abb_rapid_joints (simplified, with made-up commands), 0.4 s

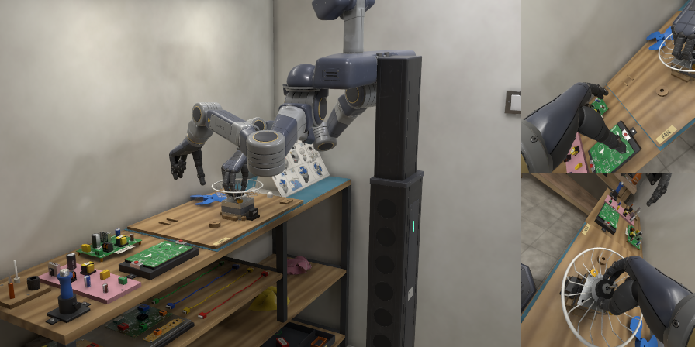R joints 24 52 -77 89 66 -66 -26, 436 49 925, 0 -1 -100, 15 99 -1, 37, tips 15 21 125, 24 72 125, 6 74 125, -10 40 66, -21 39 59. L joints 96 77 -84 118 76 -64 9, 410 335 1040, 0 -1 -100, -98 22 0, 96, tips 15 12 123, 24 -106 124, 6 -106 125, -10 -40 66, -21 -39 59. Torso joints 637. Base. Camera -680 1645 1476, 52 -82 -24, -84 -53 -2
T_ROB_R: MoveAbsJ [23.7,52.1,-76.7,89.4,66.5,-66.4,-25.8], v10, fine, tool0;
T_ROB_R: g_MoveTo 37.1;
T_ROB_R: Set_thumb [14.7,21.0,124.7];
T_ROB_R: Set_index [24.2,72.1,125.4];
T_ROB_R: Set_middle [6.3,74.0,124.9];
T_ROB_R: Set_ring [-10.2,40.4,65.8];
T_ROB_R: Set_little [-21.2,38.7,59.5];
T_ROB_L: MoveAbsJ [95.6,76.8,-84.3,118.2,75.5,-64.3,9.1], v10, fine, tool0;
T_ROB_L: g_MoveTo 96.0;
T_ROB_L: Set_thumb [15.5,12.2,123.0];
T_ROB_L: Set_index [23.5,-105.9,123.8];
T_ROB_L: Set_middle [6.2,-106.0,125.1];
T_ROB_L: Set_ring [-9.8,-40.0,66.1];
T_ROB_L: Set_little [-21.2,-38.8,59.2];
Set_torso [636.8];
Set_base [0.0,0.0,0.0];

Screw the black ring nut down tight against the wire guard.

T_ROB_R: MoveAbsJ [20.5,42.1,-77.1,101.6,24.3,-75.6,31.4], v150, fine, tool0;
T_ROB_R: g_MoveTo 18.9;
T_ROB_R: Set_thumb [16.7,43.5,119.3];
T_ROB_R: Set_index [22.1,60.4,123.1];
T_ROB_R: Set_middle [5.4,60.0,121.3];
T_ROB_R: Set_ring [-10.1,40.4,61.0];
T_ROB_R: Set_little [-20.2,39.3,54.7];
T_ROB_L: MoveAbsJ [95.5,76.8,-84.3,118.1,75.5,-64.3,9.1], v10, fine, tool0;
T_ROB_L: Set_thumb [15.5,12.1,123.0];
T_ROB_L: Set_middle [6.5,-106.2,125.8];
T_ROB_L: Set_ring [-9.9,-39.9,66.1];
T_ROB_L: Set_little [-20.9,-38.9,59.2];
Set_base [0.1,0.0,0.0];
